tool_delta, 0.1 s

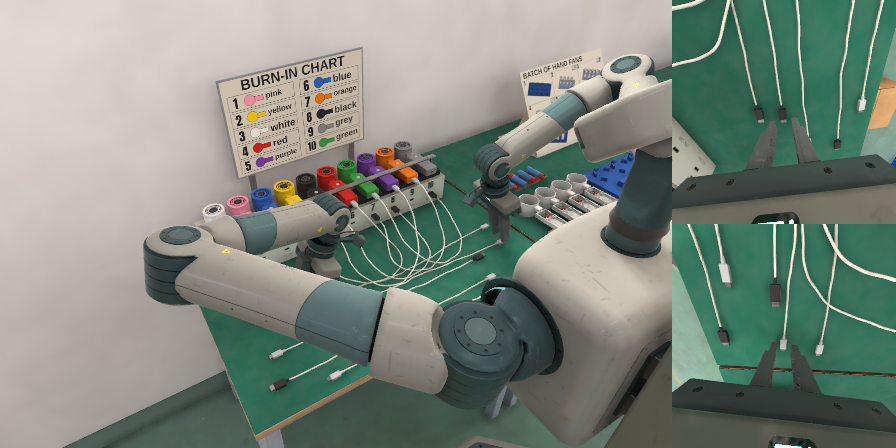R 413 820 964, 27 96 12, -39 0 92, 26. L -113 805 704, -27 95 -13, 45 0 -89, 28. Base. Camera 1657, -3 62 78, 100 5 0

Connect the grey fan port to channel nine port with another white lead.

R499501500 L501499501 B500500500
